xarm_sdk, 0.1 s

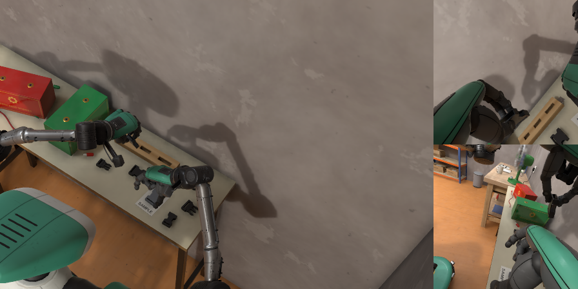R 463 -34 965, -32 17 -93, 21 97 10, 43, tips 15 7 124, 15 86 126, 6 43 74, -10 40 65, -22 39 59. L 552 84 1068, 30 10 -95, -92 28 -26, 7, tips 15 -33 124, 24 -55 125, 6 -55 125, -10 -41 57, -22 -42 51. Camera -225 -524 2455, 53 23 -82, 51 -86 9
right.set_servo_cartesian([462.8, -33.8, 965.2, 173.7, -20.6, 169.8])
right.set_gripper_position(383)
right.move_thumb(14.6, 6.6, 124.3)
right.move_index(15.0, 86.2, 125.5)
right.move_middle(6.3, 43.5, 73.9)
right.move_ring(-10.0, 39.9, 65.5)
right.move_little(-21.6, 39.3, 59.3)
left.set_servo_cartesian([552.4, 84.2, 1068.1, -164.5, 10.3, -104.1])
left.set_gripper_position(65)
left.move_thumb(15.1, -32.6, 123.8)
left.move_index(23.7, -54.9, 125.2)
left.move_middle(5.5, -54.8, 124.6)
left.move_ring(-10.3, -41.3, 56.8)
left.move_little(-21.7, -41.6, 51.0)

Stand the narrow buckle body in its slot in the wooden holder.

right.set_servo_cartesian([454.6, -67.4, 915.7, 174.8, -6.6, 173.9])
right.set_gripper_position(382)
right.move_thumb(14.9, 6.2, 124.4)
right.move_index(15.1, 86.4, 125.5)
right.move_middle(6.3, 43.5, 73.4)
right.move_ring(-10.0, 39.9, 65.3)
right.move_little(-21.4, 39.3, 59.3)
left.set_servo_cartesian([592.6, 67.4, 1019.0, -168.3, 11.1, -100.6])
left.set_gripper_position(0)
left.move_thumb(16.3, -46.5, 119.4)
left.move_index(22.1, -47.3, 122.3)
left.move_middle(5.4, -49.0, 121.7)
left.move_ring(-10.6, -41.6, 56.7)
left.move_little(-21.1, -41.2, 51.2)
